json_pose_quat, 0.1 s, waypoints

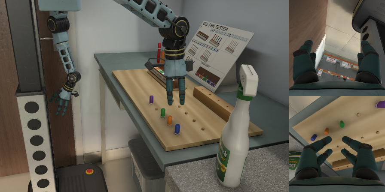R 358 -506 1008, 12 -5 -99, 42 91 1, 24, tips 18 -20 131, 19 20 131, -19 20 131, -19 -20 131. L -21 283 643, -51 8 -86, 27 -93 -25, 112, tips 19 66 131, 19 -66 131, -19 -66 131, -19 66 131. Base. Camera 15 -1149 1323, 32 86 -40, 94 -32 5
{"right": {"position": [0.358, -0.506, 1.008], "rotation": [0.062, 0.213, 0.975, -0.010], "gripper": 0.024, "thumb": [0.018, -0.020, 0.131], "index": [0.019, 0.020, 0.131], "middle": [-0.019, 0.020, 0.131], "ring": [-0.019, -0.020, 0.131]}, "left": {"position": [-0.021, 0.283, 0.643], "rotation": [0.088, -0.950, -0.163, 0.251], "gripper": 0.112, "thumb": [0.019, 0.066, 0.131], "index": [0.019, -0.066, 0.131], "middle": [-0.019, -0.066, 0.131], "ring": [-0.019, 0.066, 0.131]}, "base": [0.000, 0.000, 0.000]}

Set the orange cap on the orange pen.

{"right": {"position": [0.346, -0.541, 0.984], "rotation": [0.068, 0.258, 0.963, -0.018], "gripper": 0.023, "thumb": [0.018, -0.019, 0.131]}, "left": {"position": [-0.021, 0.283, 0.642], "rotation": [0.086, -0.951, -0.160, 0.250]}}
